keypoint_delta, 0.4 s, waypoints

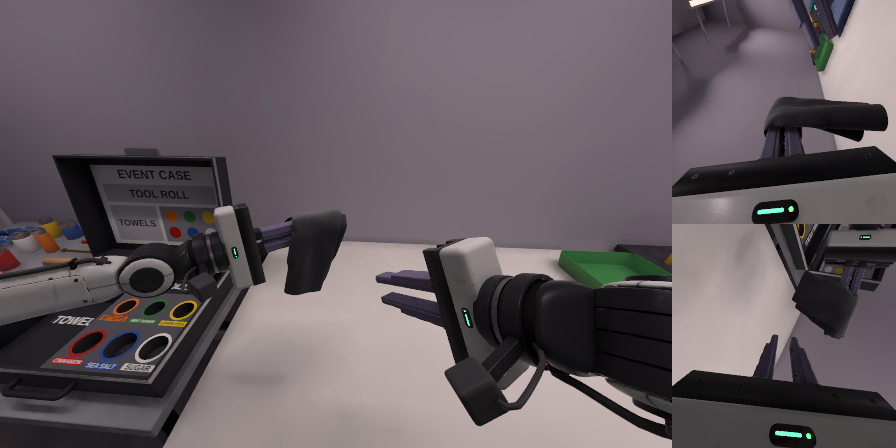R 83 264 256, -38 57 72, -27 -82 51, 22. L -29 212 362, 88 0 47, 12 97 -22, 5. Base. Head 12 30. Camera 1393, 0 50 87, 100 0 0

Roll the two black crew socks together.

L502516498502492497498506505 B500500500
